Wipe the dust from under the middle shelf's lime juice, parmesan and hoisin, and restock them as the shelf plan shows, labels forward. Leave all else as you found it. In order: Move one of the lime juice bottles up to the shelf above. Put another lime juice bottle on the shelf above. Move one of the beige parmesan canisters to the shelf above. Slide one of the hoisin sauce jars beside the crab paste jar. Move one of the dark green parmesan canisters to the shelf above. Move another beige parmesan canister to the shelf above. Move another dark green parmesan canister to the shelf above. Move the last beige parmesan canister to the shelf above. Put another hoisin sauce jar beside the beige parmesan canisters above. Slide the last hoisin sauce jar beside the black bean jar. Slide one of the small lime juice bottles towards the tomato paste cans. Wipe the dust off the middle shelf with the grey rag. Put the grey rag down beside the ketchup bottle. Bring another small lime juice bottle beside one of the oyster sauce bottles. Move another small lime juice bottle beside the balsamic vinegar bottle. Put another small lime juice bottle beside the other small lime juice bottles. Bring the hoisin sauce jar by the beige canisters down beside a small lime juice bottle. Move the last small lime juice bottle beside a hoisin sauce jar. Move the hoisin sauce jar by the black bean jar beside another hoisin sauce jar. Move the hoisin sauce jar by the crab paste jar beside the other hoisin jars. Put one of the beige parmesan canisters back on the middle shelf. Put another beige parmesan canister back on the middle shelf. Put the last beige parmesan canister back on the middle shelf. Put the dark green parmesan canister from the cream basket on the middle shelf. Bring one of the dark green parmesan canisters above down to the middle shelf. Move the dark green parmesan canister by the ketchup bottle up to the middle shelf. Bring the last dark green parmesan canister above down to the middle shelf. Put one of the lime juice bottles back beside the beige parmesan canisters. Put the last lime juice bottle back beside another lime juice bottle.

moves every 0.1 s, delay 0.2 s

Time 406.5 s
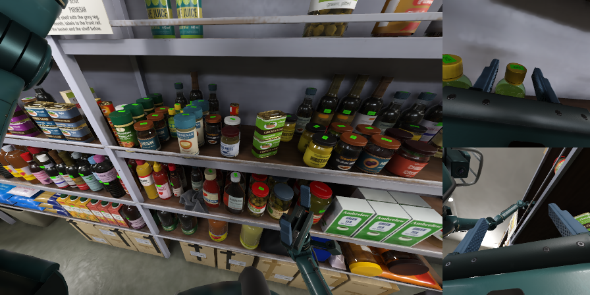C535 R546579304471404506567485573105e567620226 L476448402529500596596500471058e428502307 E510535

L500500500500500500460
L500500500500500500460
hold
L500498500
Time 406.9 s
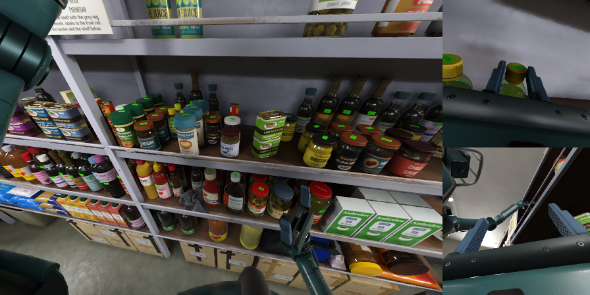C535 R546579304471404506567485573105e567620226 L476449402529500596596500471032e428502307 E510535

L500491500
L500484499
L501486497
L500493497
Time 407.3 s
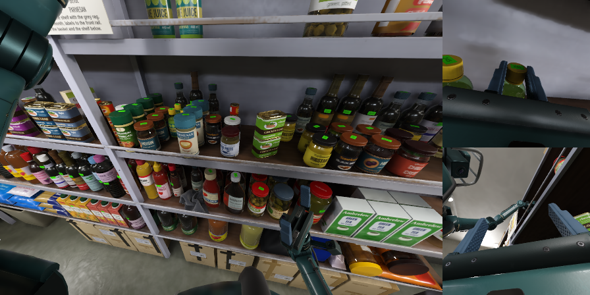C535 R546579304471404506567485573105e567620226 L476446402529501596596500471031e432499306 E510535

hold
L499498500
hold
hold
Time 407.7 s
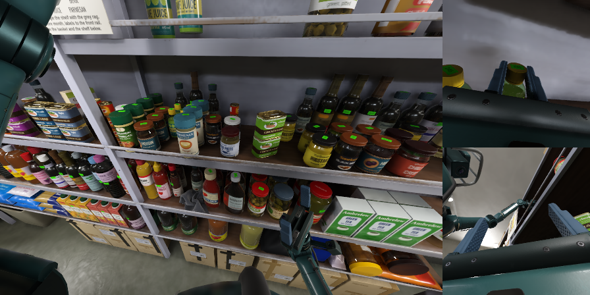C535 R546579304471404506567485573105e567620226 L476444402529500596596500471031e432499306 E510535

hold
hold
L506501502501502500500
L511504503501504500500
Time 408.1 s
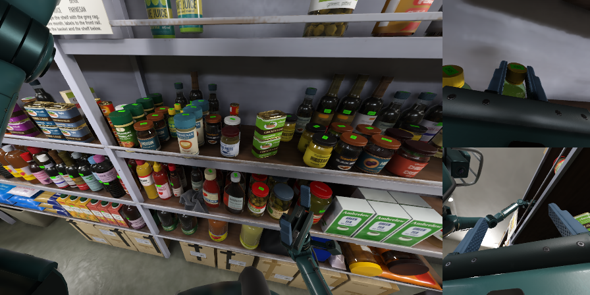C535 R546579304471404506567485573105e567620226 L476444402529500596596500471031e432499306 E510535

L510504496
L506501487500501500500
L501500479
L499500475
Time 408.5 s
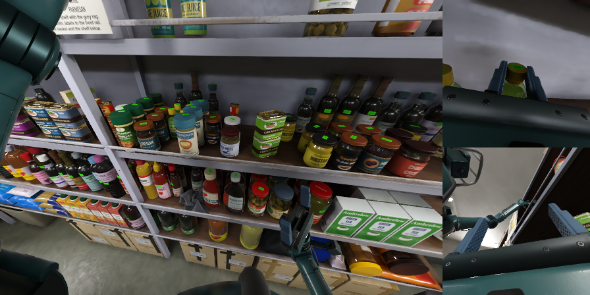C535 R546579304471404506567485573105e567620226 L480446401532500595595500468031e431500306 E510535

L498501475500499500500e479500494
L498500476
L498498475500499500500
L498496474500498500500
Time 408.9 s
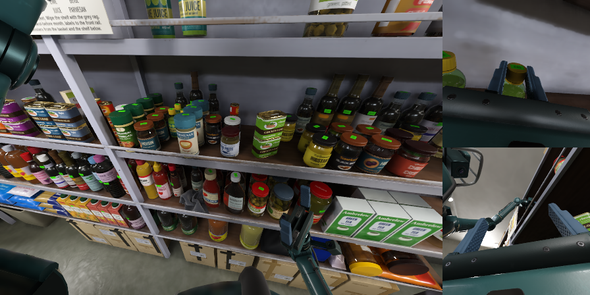C535 R546579304471404506567485573105e567620226 L479447390532500595595500468031e422501305 E510535

L498494470501498500500
L497491464501498500500
L496486460500497500500
L497483459500496500500
